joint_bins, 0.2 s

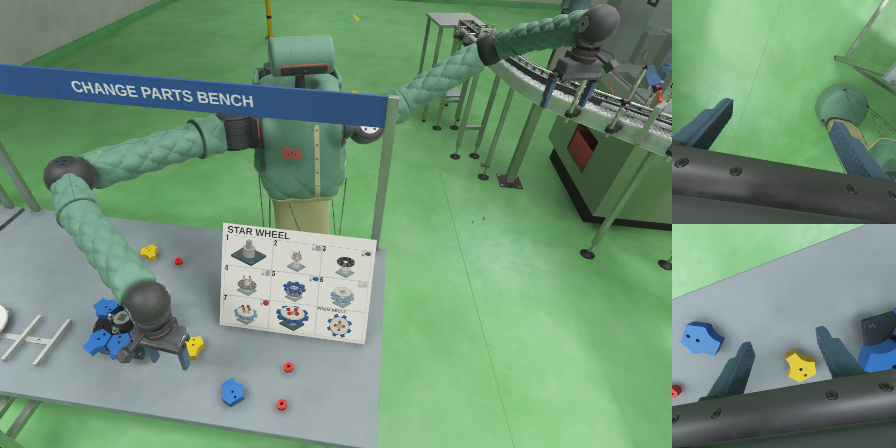R joints 102 52 -104 91 -86 83 59, 858 -376 100, 6 -2 -100, -36 -93 0, 70. L joints 35 119 -11 98 119 -112 2, 419 739 514, 0 0 -100, 0 -100 0, 110. Torso joints 582. Base. Camera 1390 -73 970, -74 12 -66, 14 99 3

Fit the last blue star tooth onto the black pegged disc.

124 113 129 119 132 129 185 163 128 128 128 128 128 128 128 255 128 128 128 128
